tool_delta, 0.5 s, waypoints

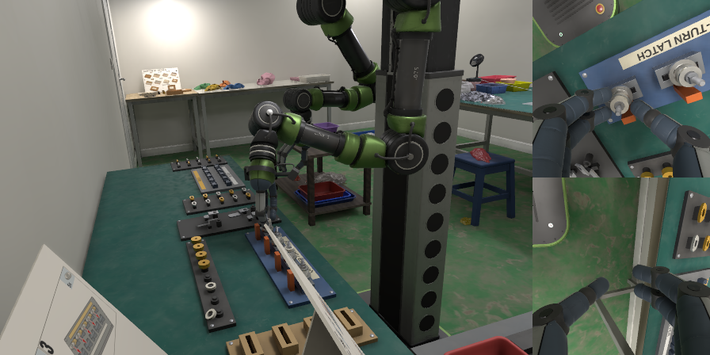R 52 404 1297, -42 88 -22, -78 -48 -40, 26, tips 0 -22 145, 12 21 147, -12 21 147. L -23 397 885, 2 100 7, -22 7 -97, 19, tips 0 19 145, 12 -18 146, -12 -17 146. Base. Camera 450, -2 31 95, 100 6 0

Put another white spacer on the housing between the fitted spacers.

R500500500500500500499i500500500m500500500 L500500483500500501505t500502500i500499500m500496500 B500500500
